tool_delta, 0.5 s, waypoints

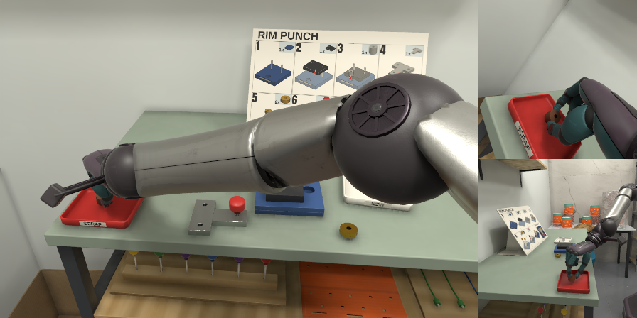R -267 408 570, -23 91 33, -52 -41 75, 10, tips 15 29 123, 16 63 124, 7 45 63, -10 42 56, -22 42 51. Camera 444, 0 50 86, 100 1 0

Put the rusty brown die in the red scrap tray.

R499498504500500500490t500502499i500497500m500500500r500500500l501499501
